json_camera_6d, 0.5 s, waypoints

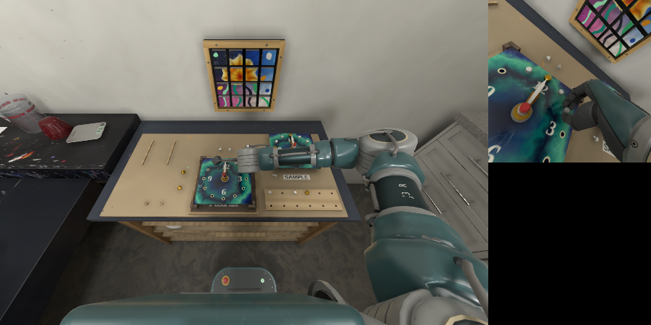R -3 25 702, -1 59 81, -1 -81 59, 11, tips 16 34 124, 25 58 125, 6 61 125, -10 43 56, -22 41 51. Base. Head 0 54. Camera 1454, 0 -59 -81
{"arm": {"position": [-0.003, 0.025, 0.702], "rotation": [-1.000, 0.000, -0.014, -0.008, -0.806, 0.592], "gripper": 0.011, "thumb": [0.016, 0.034, 0.124], "index": [0.025, 0.058, 0.125], "middle": [0.006, 0.061, 0.125], "ring": [-0.010, 0.043, 0.056], "little": [-0.022, 0.041, 0.051]}, "base": [0.000, 0.000, 0.000], "head": [-0.001, 0.941]}

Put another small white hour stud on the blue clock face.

{"arm": {"position": [-0.002, 0.016, 0.690], "rotation": [-1.000, 0.000, -0.014, -0.008, -0.806, 0.592], "gripper": 0.028, "thumb": [0.015, 0.025, 0.124], "index": [0.024, 0.068, 0.125], "middle": [0.007, 0.069, 0.126], "ring": [-0.010, 0.041, 0.064], "little": [-0.021, 0.039, 0.057]}, "base": [0.000, 0.000, 0.000], "head": [0.000, 0.941]}
